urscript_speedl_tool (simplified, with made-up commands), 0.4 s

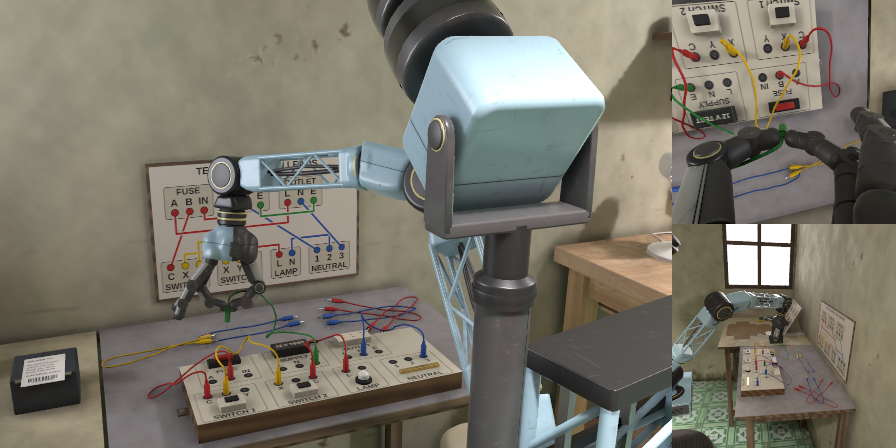R -229 544 1276, -7 98 -19, -98 -10 -17, 4, tips 0 -16 159, 30 96 176, 0 11 161, -30 102 174. Camera 1519, 0 27 96, 100 0 0

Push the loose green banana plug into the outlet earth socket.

speedl(in_tool([0.008, -0.185, -0.023, -0.08, -0.14, 0.98]), a=5)
rq_move(255)
set_thumb([0.000, 0.000, 0.000])
set_index([0.000, 0.000, 0.000])
set_middle([0.000, 0.000, 0.000])
set_ring([0.000, 0.000, 0.000])
